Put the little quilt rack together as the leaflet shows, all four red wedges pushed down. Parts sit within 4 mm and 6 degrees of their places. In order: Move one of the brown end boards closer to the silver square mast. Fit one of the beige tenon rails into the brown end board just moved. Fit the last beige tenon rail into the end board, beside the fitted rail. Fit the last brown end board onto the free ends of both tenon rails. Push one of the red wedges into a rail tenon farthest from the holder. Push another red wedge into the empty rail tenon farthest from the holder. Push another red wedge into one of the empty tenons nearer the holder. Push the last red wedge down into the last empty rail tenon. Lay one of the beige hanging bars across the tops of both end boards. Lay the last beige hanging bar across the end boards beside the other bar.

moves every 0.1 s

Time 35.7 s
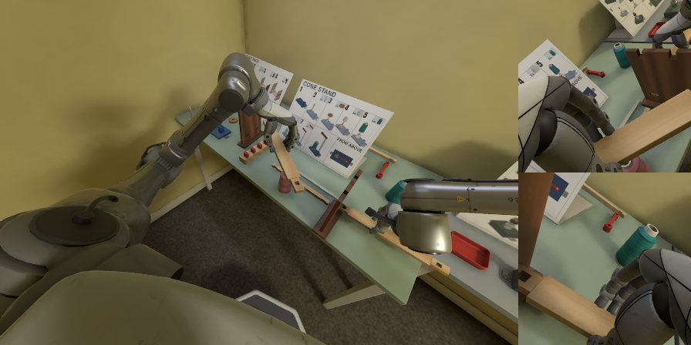C549 R588640315494600507566499575030t515528634i525574635m506575634r489574631e635535263 L510593356503599488403500477030t515472634i525425635m506425635r489425631e420601342 E523549

R493502508503498502500t502529490 Lt500470490
R495503505503498502500t502529490e499503503 Lt500470490
R498504501504499503500t502529490 Lt500470490
R500504498504500504500t501529490 Lt500470490
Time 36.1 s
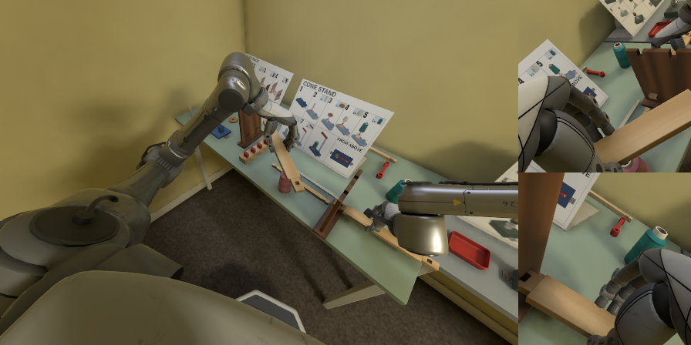C549 R586641317490599511565498576030t515528634i525574635m506575634r489574631e635537263 L511593356503599488403500477030t515472634i525425635m506425635r489425631e421601342 E523549

R502503497504500504500t501529490r499494499 Lt500470490
R502503497504500504500t501529490 Lt499471490m500507498
R502503497504500504500t501529490 Lt499471490
R502503497504500504500t500515496i499491498m500496499r500497499 Lt499471490
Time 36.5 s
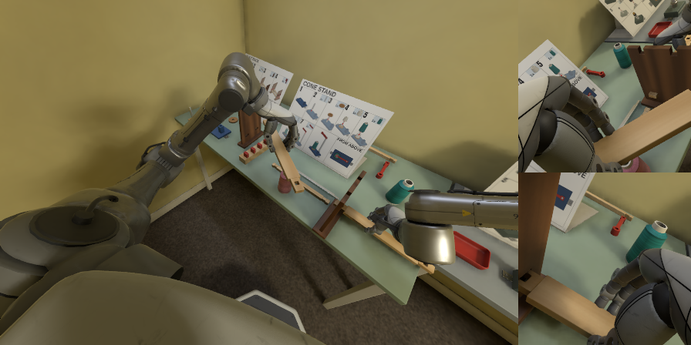C549 R587643316484597517565498576030t515528634i525575635m506575634r488574632e638540258 L510593356503599488403500477030t515472634i525425635m506425635r489425631e420601342 E523549

R502504497504500504500t500501500i501500500m501500500r501500500 Lt499471490
R502503497503500503500t500499500i500501500m500501500r501501500 Lt499471490
Lt499471490
R499499499t500500499i500501500m500501500r500501500 Lt499471490
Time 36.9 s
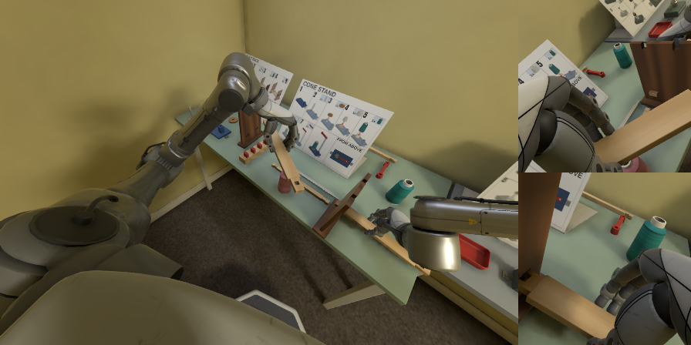C549 R588644316480596520565498576035t514525634i525576635m506576634r489575632e640542255 L510593356503599488403500477030t515472634i525425635m507425635r489425631e420601342 E523549

Ri500501500m500501500r500502500 Lt499471490
Rt499496500i500505500m500505500r500505500 Lt499471490
Rt499493500m500506500r500506500 Lt499471490
Rt499495501m500505501 Lt499471490
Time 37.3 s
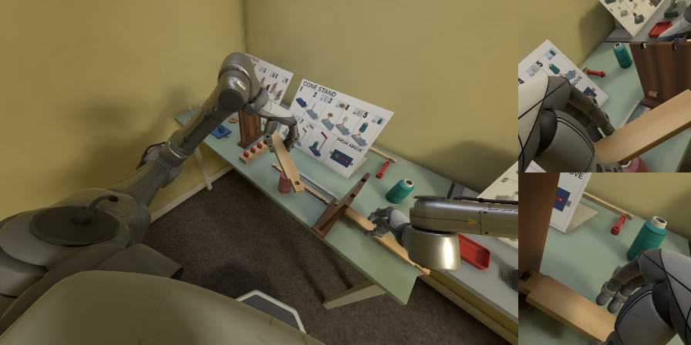C549 R588644316480596520565498576044t514521634i525581635m506581634r489581632e640542255 L510593356503599488403500477030t515472634i525425635m507425635r489425631e421601342 E523549

Rm500501501 Lt499471490
Lt499471490
R500493499t500501500 Lt499471490
R500481499 Lt499471490
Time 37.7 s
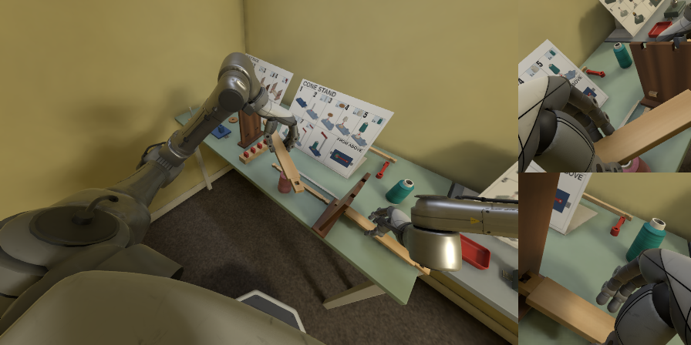C549 R588642316480596520565498576045t514520634i525581635m506582635r489582632e640541254 L510593356503599488403500477030t515472634i525425635m507425635r489425631e420601342 E523549

R499470499 Lt499471490
R499463500e499471491 Lt499471490
R499458499e498467488 Lt499471490
R500453500e498465483 Lt499471490
